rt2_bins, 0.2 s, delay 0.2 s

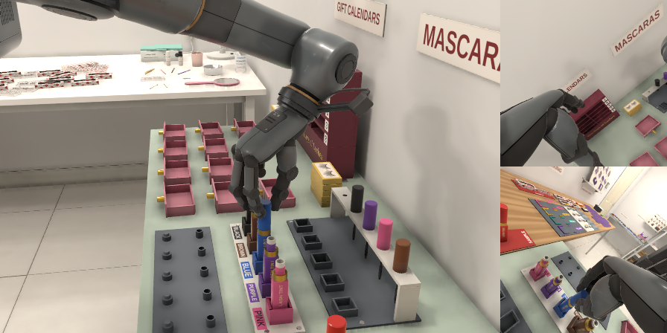R 543 -279 112, 0 0 -100, -94 -34 0, 10, tips 16 33 123, 25 60 125, 6 60 124, -13 41 62. L 543 114 391, 0 0 -100, -100 0 0, 96, tips 17 13 122, 29 -106 123, 6 -107 125, -18 -107 121. Base. Camera 442 -925 448, 11 91 -39, 99 -12 0

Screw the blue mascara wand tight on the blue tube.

0 127 128 128 127 128 45 255 129 131 126 128 127 127 128 127 127 128 129 127 128 128 128 128 128 128 0 128 128 128 128 128 128 128 128 128 128 128 128 128 128 128
